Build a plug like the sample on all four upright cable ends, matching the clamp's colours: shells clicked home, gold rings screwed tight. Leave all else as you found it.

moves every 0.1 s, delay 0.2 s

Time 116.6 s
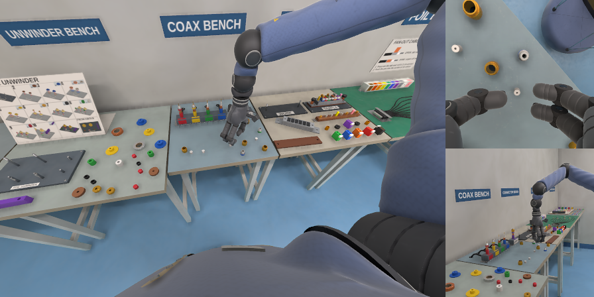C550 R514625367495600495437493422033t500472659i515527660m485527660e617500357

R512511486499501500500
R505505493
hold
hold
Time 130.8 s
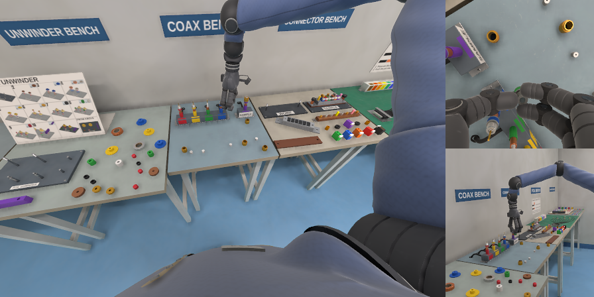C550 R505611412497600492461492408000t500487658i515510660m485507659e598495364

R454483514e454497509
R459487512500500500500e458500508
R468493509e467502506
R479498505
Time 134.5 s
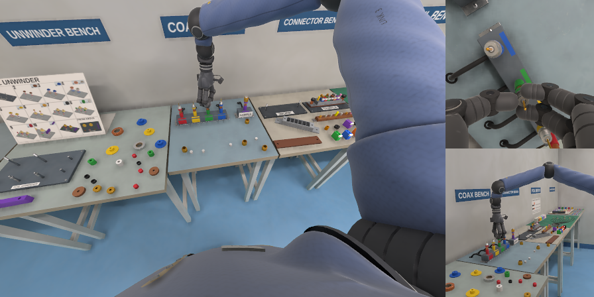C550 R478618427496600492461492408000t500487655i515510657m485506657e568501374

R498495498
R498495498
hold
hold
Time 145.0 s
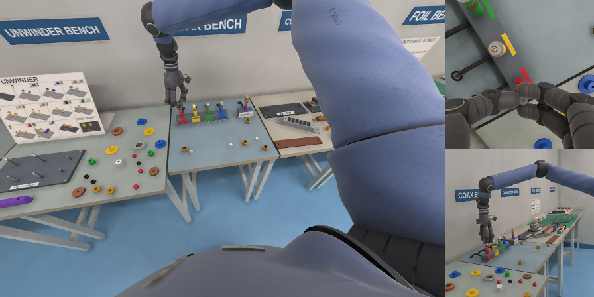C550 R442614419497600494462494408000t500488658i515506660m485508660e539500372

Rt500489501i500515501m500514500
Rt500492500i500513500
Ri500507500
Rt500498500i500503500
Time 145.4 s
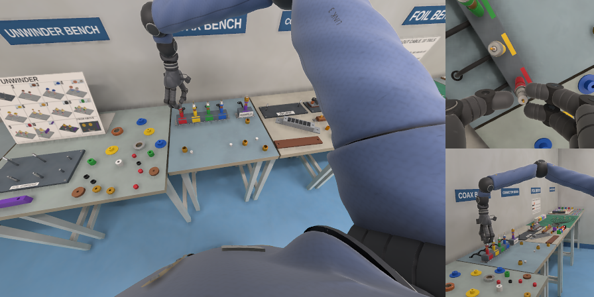C550 R442614419497600494462494408017t500479659i515518660m485519660e539500372

R500496498
R501488493
R504482484
R510487468
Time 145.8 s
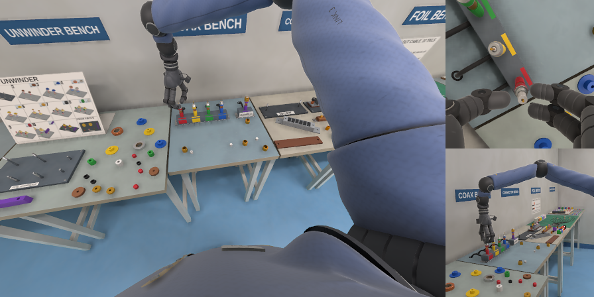C550 R442613418497600494462494408024t500476659i515523660m485522660e539500372

R515497454500499500500
R518508447500495499500e528499501
R517515447501490499500e522498500
R516520446501487499500
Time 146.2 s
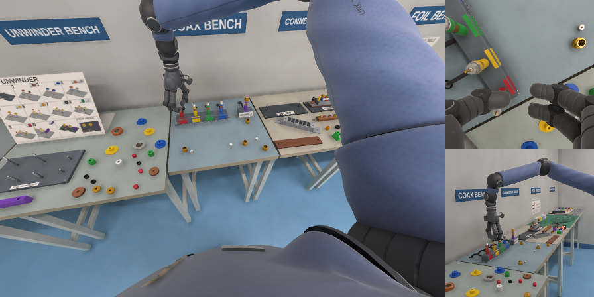C550 R447610404497600495463494407024t500476659i515523660m485522660e548496372

R516523447501486499500
R516525449501486499500
R516526451501486499500e510507503
R515526454501486500500
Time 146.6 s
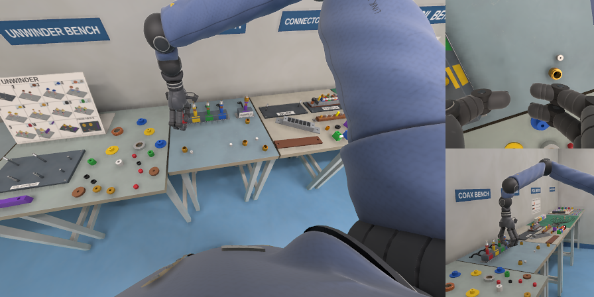C550 R454619383499600498480498402024t500476659i515523660m485522660e556496372

R513524459501487500500
R509520469501492500500
R506514481
R502507491
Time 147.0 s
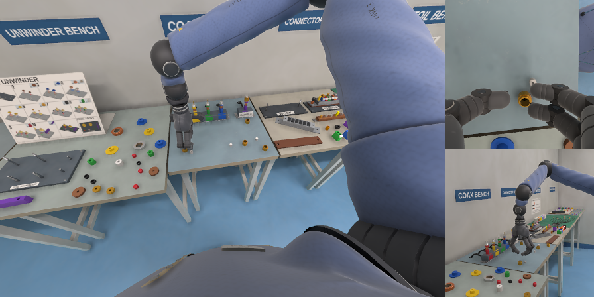C550 R460629365500600500499500400024t500476659i515523660m485522660e559499373

hold
hold
hold
R500506499t500506500i500495500m500495500
R499513499
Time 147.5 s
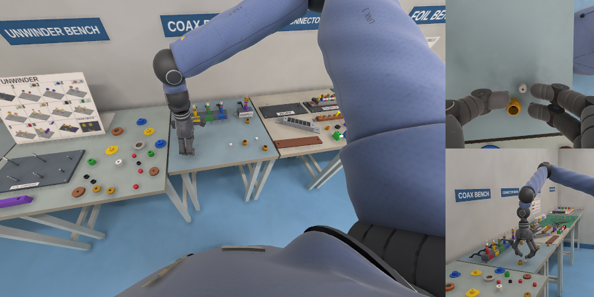C550 R461632362500600500500500400024t500476659i515523660m485522660e559501374

R499517499t500506500i500495500m500495500e495511504
R499516499i500495500m500495500
R499513498t500503500i500495500m500495500
R500508498t500503500i500495500m500495500
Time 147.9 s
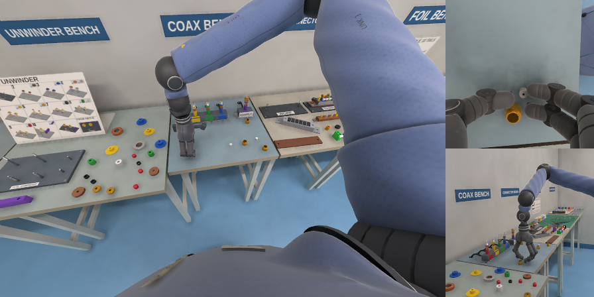C550 R461638362500600500500500400013t500482659i515518660m485517660e558504375

R499503499t500504500i500495500m500495500
Rt500504500i500495500m500495500
Rt500504500i500495500m500495500
Rt500504500i500495500m500496500
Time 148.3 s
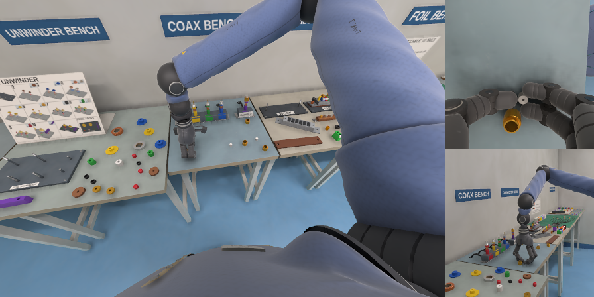C550 R461641362500600500500500400004t500486659i515512660m485511660e557507376

Rt500500499i500500499m500499499
Rt500500499i500500499
Rt500502499i500498499m500498499
R500499499
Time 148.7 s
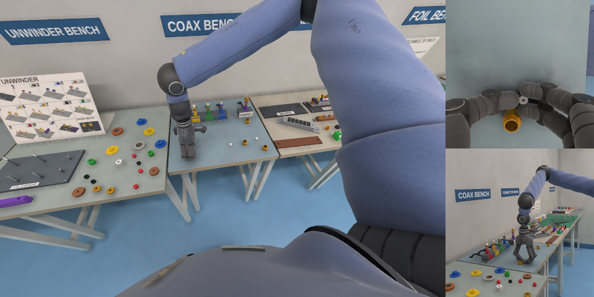C550 R461641362500600500500500400000t500488659i515509660m485509660e557507376

Rt500502499
hold
hold
R500499499
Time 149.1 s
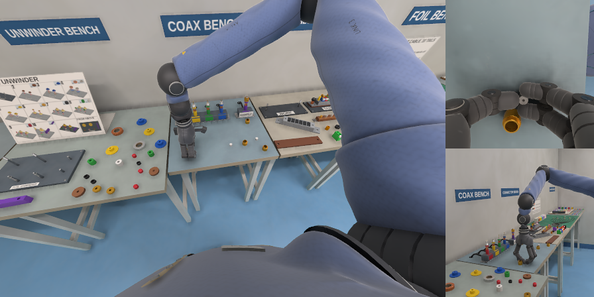C550 R461641362500600500500500400000t500488659i515509660m485508660e557507376

hold
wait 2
R499489500
R499478502
R498468514499500500500
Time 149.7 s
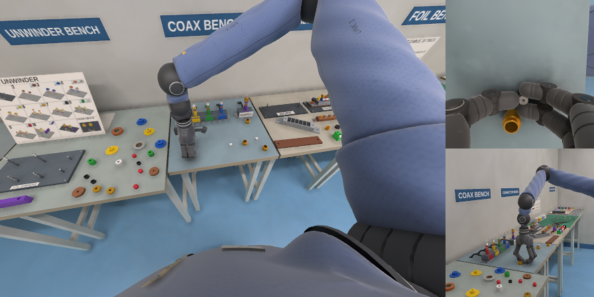C550 R461641362500600500500500400000t500488658i515509660m485508660e557507376

R498466526e508481492
R497466536498500499500
R496467541
R496471543499500500500
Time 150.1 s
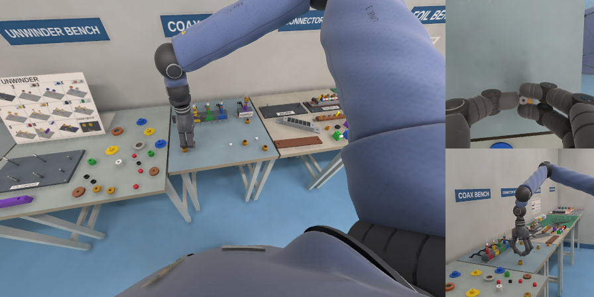C550 R461628369500600499500499400000t500488658i515509660m485508660e560500374

R496473544499500500500
R497475545499500500500e494490496
R496476545499500500500e490490496
R496477546e487492497
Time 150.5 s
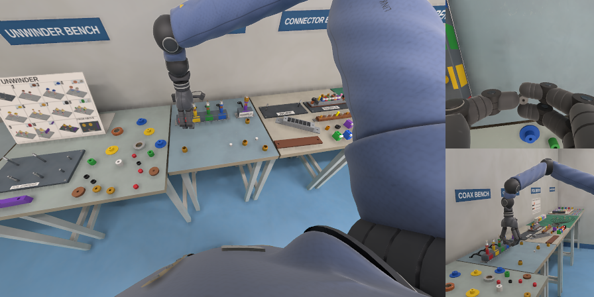C550 R459617388500600496500496400000t500488658i515509660m485508660e561495371

R496479545499500500500
R497482543
R497486537500500499500
R497492527
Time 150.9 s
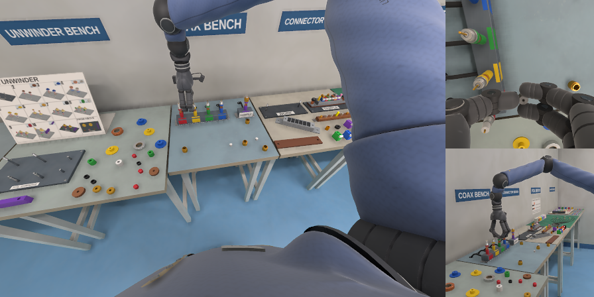C550 R458608407500600493500493400000t500488658i515509660m485508660e557491370

R498498517
R499500507501500500500
R499499501
hold
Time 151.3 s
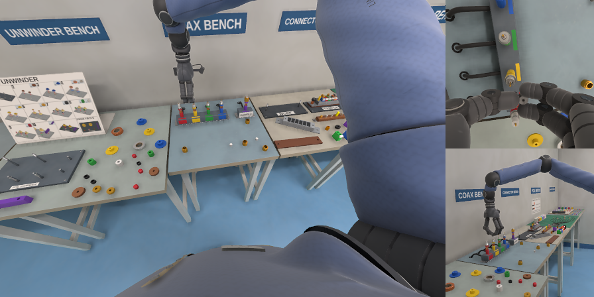C550 R458606418500600493500493400000t500488658i515509660m485508660e551491370

hold
hold
hold
hold
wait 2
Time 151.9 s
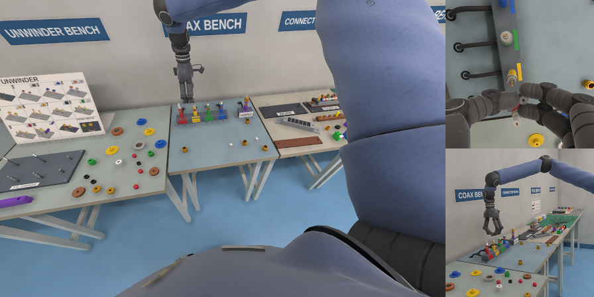C550 R458606418500600494500494400000t500488658i515509660m485508660e550491370

R499499500
R500500502
R501500503
R502500504
R503500504
R502501503
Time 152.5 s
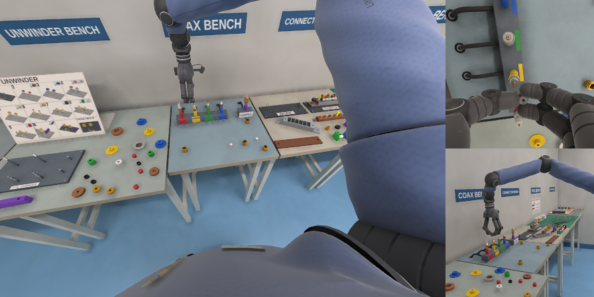C550 R458606419500600494500494400000t500488658i515509660m485508660e550492370

R502502503
R502503503
R501503503
R500503501
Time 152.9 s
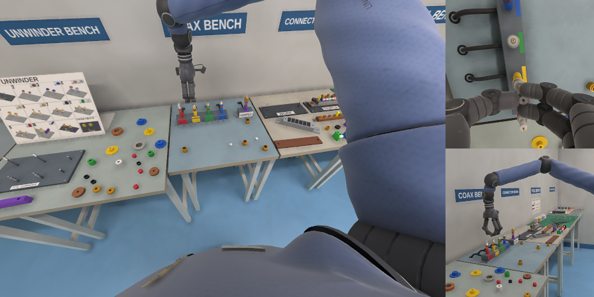C550 R459607421500600494500494400000t500488658i515509660m485508660e550493370

R500504499
R500504499
R499504499
R499504499
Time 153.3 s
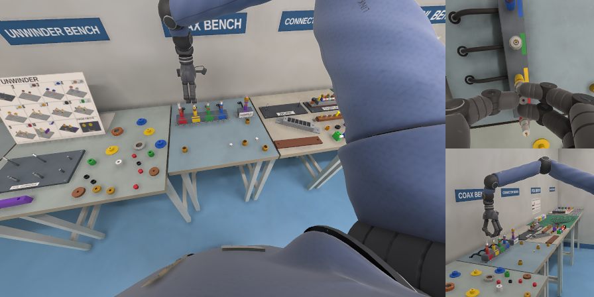C550 R460609422500600494500494400000t500488658i515509660m485508660e551494371

R499505498e497504501
R499505498e497504501
R498505498e497505502
R499504499
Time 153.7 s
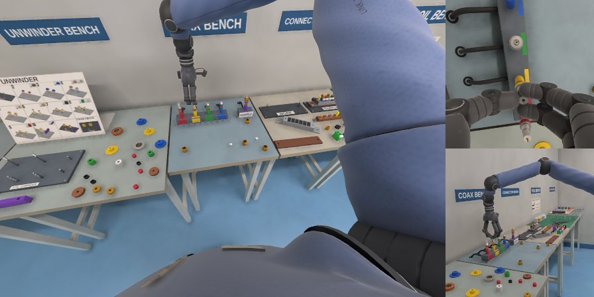C550 R460611422500600494500494400000t500488658i515509660m485508660e550495371

R499499499
hold
hold
hold
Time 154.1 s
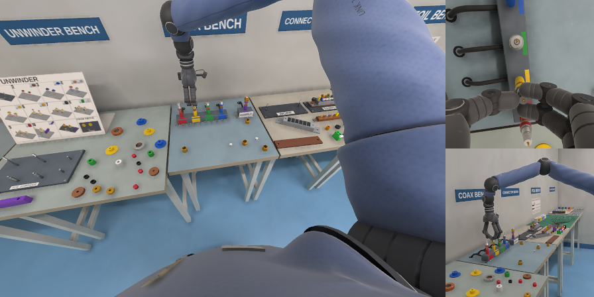C550 R460613422500600494500494400000t500488658i515508660m485507660e550495371

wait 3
R499499498
R499501498
R499502499
R499503499
hold
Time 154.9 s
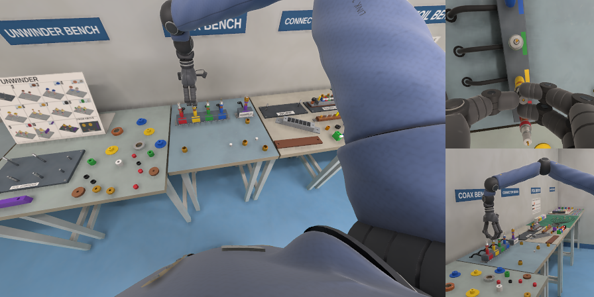C550 R460613422500600494500494400000t500488658i515508660m485507660e550495371

R499501498
R499499499
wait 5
R499499498
Rt500497500i500504500m500505500
Rt500491500i500511500m500512500
R499498499t500489501i500514500m500515500
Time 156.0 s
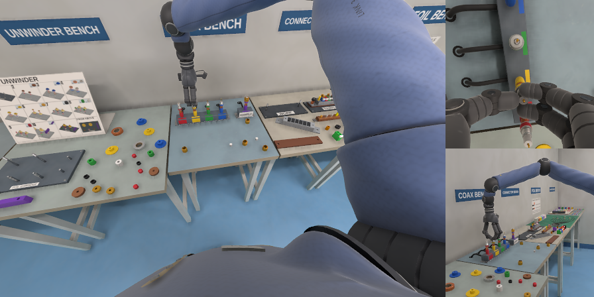C550 R460614422500600494500494400000t500488658i515508660m485507660e550496372

Ri500512501
Rt500495500i500506500
Rt500498500i500502500
R500497498
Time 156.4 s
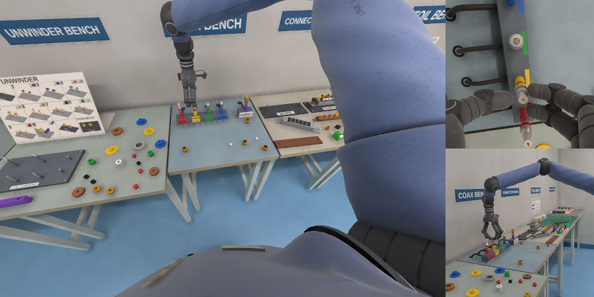C550 R460613422500600494500494400020t500478659i515521660m485520660e550496372

R504489494
R510482489
R521484478
R532494467501500500500
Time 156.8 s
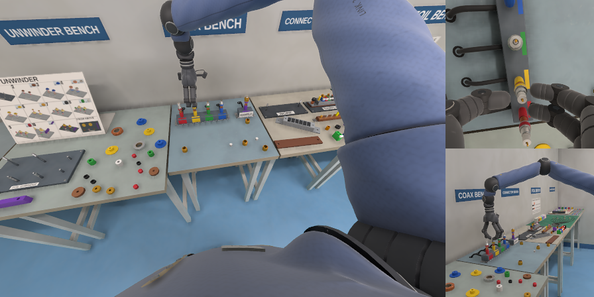C550 R461612421500600494500494400024t500476659i515523660m485523660e551495371

R538504461501500500500
R538510460501500500500e547500495
R537515461
R536517462501500500500
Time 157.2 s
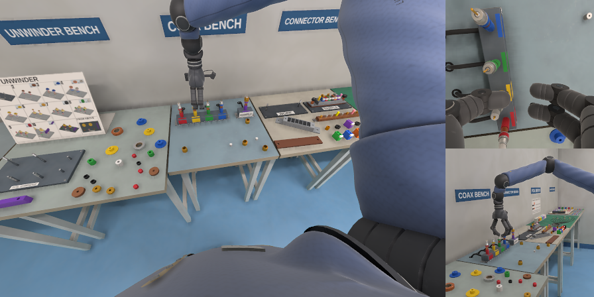C550 R472609410500600496500496400024t500476659i515523660m485523660e568491369

R536519462
R537520462e538511495
R536522463500500499500e535509494
R534522463501500499500
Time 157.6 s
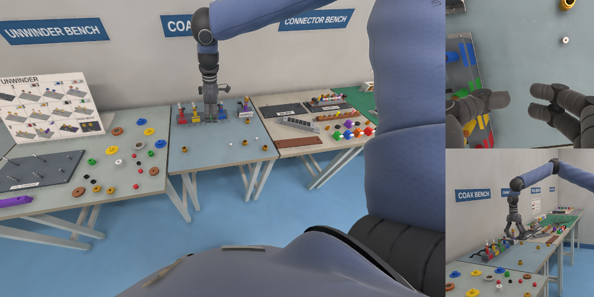C550 R488617394499600498500498400024t500476659i515523660m485523660e587493367

R531522466501500500500
R528521470501500500500
R521517478
R512511486
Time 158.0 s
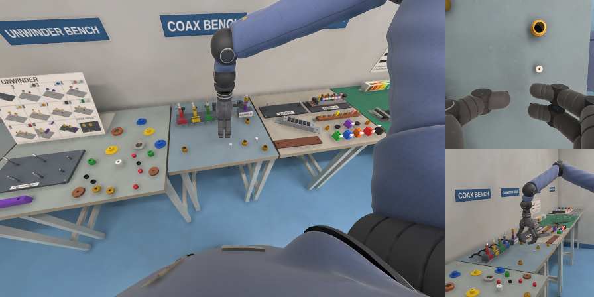C550 R502626380500600500500500400024t500476659i515523660m485523660e601497364

R505505493
hold
hold
hold
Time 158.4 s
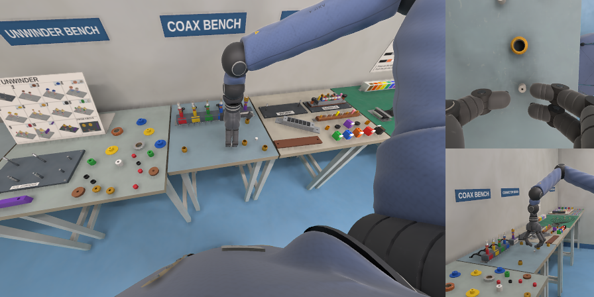C550 R508632373500600500500500400024t500476659i515523660m485523660e606501363

hold
R499506499t500505500i500496500m500496500
R499513499t500506500i500495500e497507504
R499517499i500495500m500496500e496511506
R499515500t500504500i500495500m500495500e498511505
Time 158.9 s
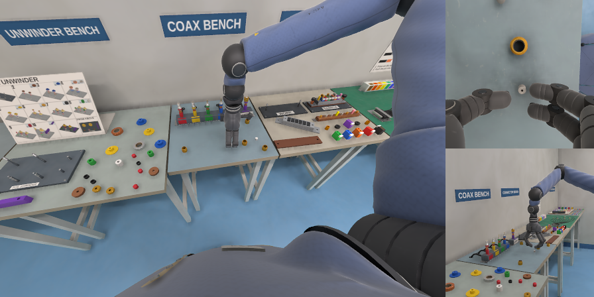C550 R508634373500600500500500400020t500478659i515521660m485521660e606502364

R499512499i500495500
R499508499t500503500i500495500m500496500
R499503498t500503500i500495500m500495500
Rt500504499i500495500
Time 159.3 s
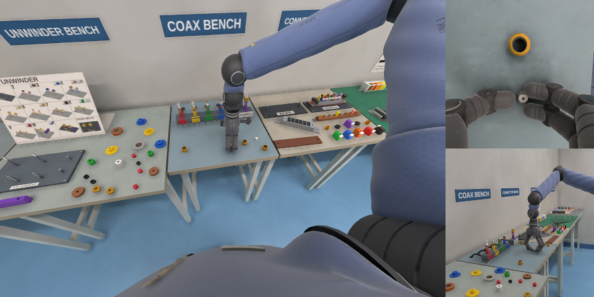C550 R508640373500600500500500400010t500483659i515515660m485516660e605505366

Rt500504500i500495500m500495500
Rt500504500i500495500m500495500
Rt500499500i500497500m500499500
Rt500500499i500500499
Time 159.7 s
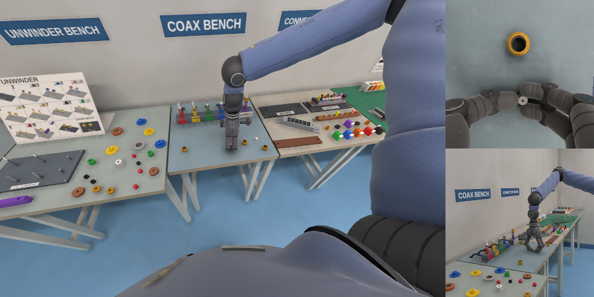C550 R508641373500600500500500400000t500487659i515509660m485511660e604506366

Rm500500499
Rt500503499i500499499m500498499
R499497500i500499500
R497490503
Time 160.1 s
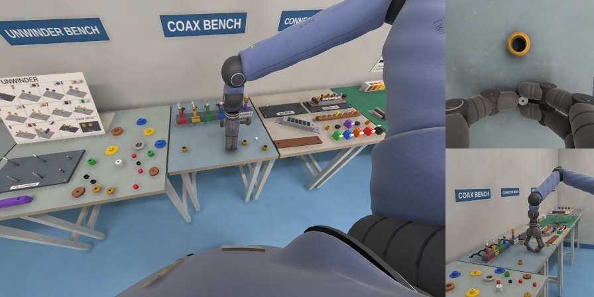C550 R508641373500600500500500400000t500487658i515508659m485511660e604506366

R494481508
R487472516
R481468524499500500500
R477467532498500499500e480483501
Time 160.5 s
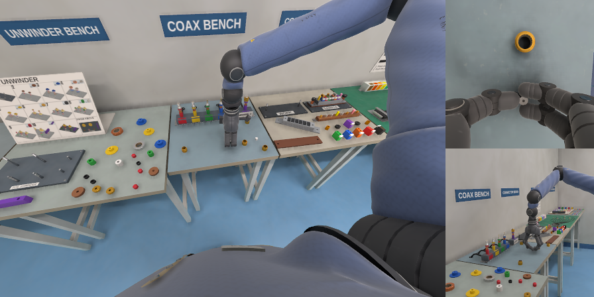C550 R507636376500600500500500400000t500488658i515507660m485510660e604504365

R476469534e476484502
R475471534499500500500e475487503
R475472535499500500500e474489503
R475473536499500500500e471490504
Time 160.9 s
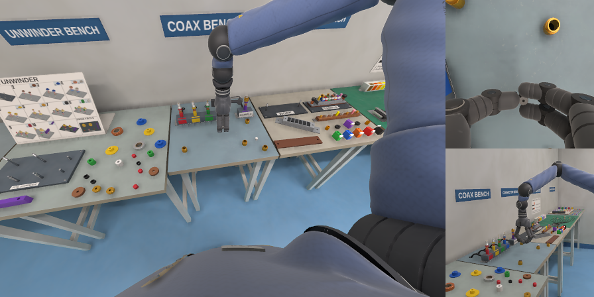C550 R498623389500600497500497400000t500488658i515507660m485510660e596497365

R474475536499500500500e467493505
R473475537e466493505
R473477537500500500500e464495505
R475480535499500500500e464497505
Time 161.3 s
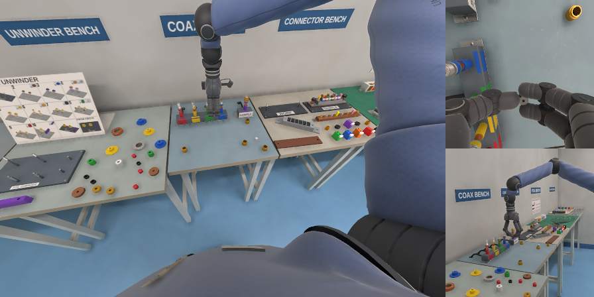C550 R487613404500600495500495400000t500488658i515507660m485510660e584492367

R478485530e466499504
R484492522
R489497513
R495499506
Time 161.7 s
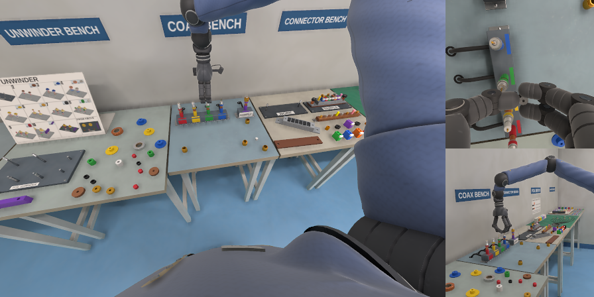C550 R478605418500600493500493400000t500488658i515507660m485510660e570490368

hold
hold
hold
R499499500
